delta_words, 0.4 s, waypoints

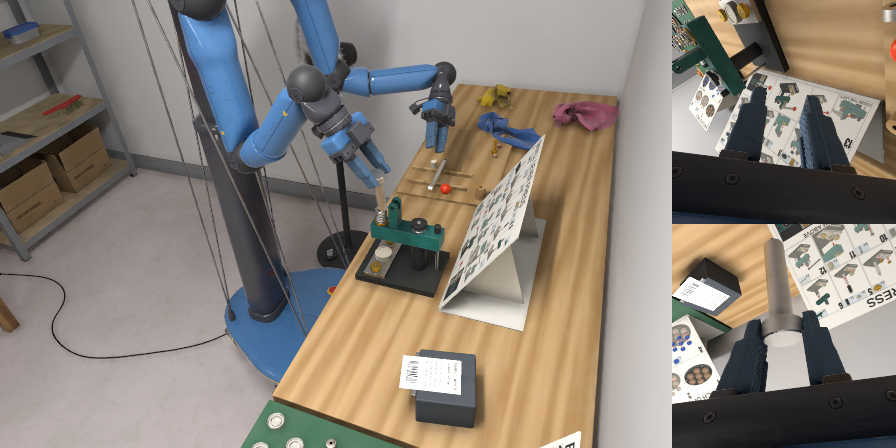R 27 571 880, 54 82 -21, 60 -20 77, 33. L 209 758 1294, -21 61 -76, 71 63 32, 31. Base. Camera 1717, -6 61 79, 100 10 0

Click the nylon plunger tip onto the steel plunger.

R left 15 up 12 near 10 tipnear 10 cw 2 tipleft 6 close 33 L right 11 down 62 away 100 tipaway 11 cw 2 tipright 21 B500500500
